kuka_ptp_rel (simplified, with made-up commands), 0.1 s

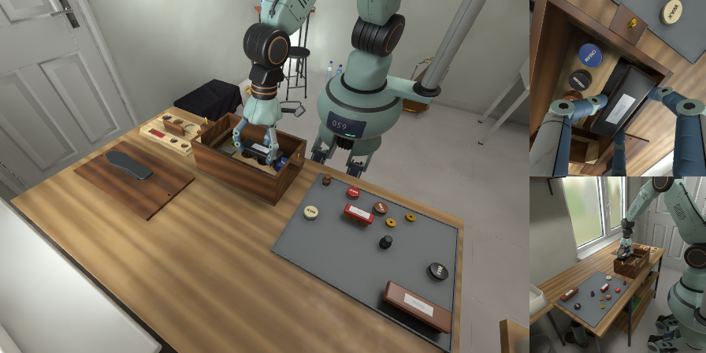R joints 16 24 107 7 36 -21, 464 -127 145, 9 0 -100, 100 0 9, 70, tips 0 -25 145, 43 30 146, -44 29 146. Torso joints 268. Base. Camera 888 145 561, -59 -36 -72, -53 85 1

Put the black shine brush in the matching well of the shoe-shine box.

PTP_REL {A1 0.01, A2 1.87, A3 0.47, A4 0.82, A5 -2.54, A6 -0.90}
GRIP(55.7)
